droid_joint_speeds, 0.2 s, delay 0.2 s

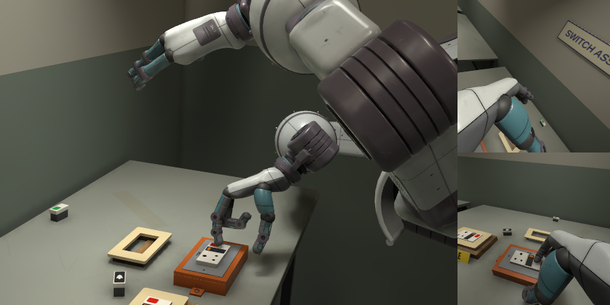R joints 118 14 -80 133 47 -89 110, 476 242 912, -9 41 -91, 97 24 0, 41, tips 21 14 153, 21 98 154, 8 54 93. L joints 43 118 31 131 87 -74 150, 612 316 1265, 72 -43 -55, -34 -90 26, 119, tips 21 14 152, 30 -130 154, 6 -130 154. Torso joints 274. Base. Camera -47 1185 1420, 49 -82 -28, -85 -53 7

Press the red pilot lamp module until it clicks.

[0.17, 0.00, 0.14, -0.10, 0.22, 0.03, -0.09, 0.60, 0.000, 0.000, 0.000, 0.002, -0.004, 0.001, 0.000, 0.000, 0.000, 0.01, 0.00, 0.01, 0.00, 0.01, -0.01, 0.00, 0.00, 0.000, 0.000, 0.000, 0.000, 0.000, 0.000, 0.000, 0.000, 0.000, -0.004, 0.000, 0.000, 0.00]
